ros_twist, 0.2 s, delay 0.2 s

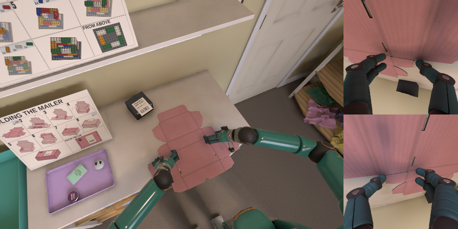R 528 -135 25, 49 24 -84, -12 97 21, 63, tips 0 -41 146, 12 40 147, -12 40 147. L 526 136 26, 54 -25 -80, 14 97 -21, 64, tips 0 42 146, 12 -39 146, -12 -39 146. Base. Camera 285 199 891, 45 -19 -87, -41 -91 -1

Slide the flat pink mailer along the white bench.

right_twist: {linear: {x: -0.068, y: -0.004, z: 0.136}, angular: {x: 0.49, y: 0.11, z: -0.13}}
right_gripper: {position: 0.062}
right_thumb: {thumb_x: 0.000, thumb_y: 0.000, thumb_z: 0.000}
right_index: {index_x: 0.000, index_y: 0.000, index_z: 0.000}
right_middle: {middle_x: 0.000, middle_y: 0.000, middle_z: 0.000}
left_twist: {linear: {x: 0.041, y: -0.055, z: 0.101}, angular: {x: 0.07, y: 0.43, z: 0.35}}
left_gripper: {position: 0.064}
left_thumb: {thumb_x: 0.000, thumb_y: 0.000, thumb_z: 0.000}
left_index: {index_x: 0.000, index_y: 0.000, index_z: 0.000}
left_middle: {middle_x: 0.000, middle_y: 0.000, middle_z: 0.000}
cmd_vel: {linear: {x: 0.000, y: 0.000}, angular: {z: 0.00}}
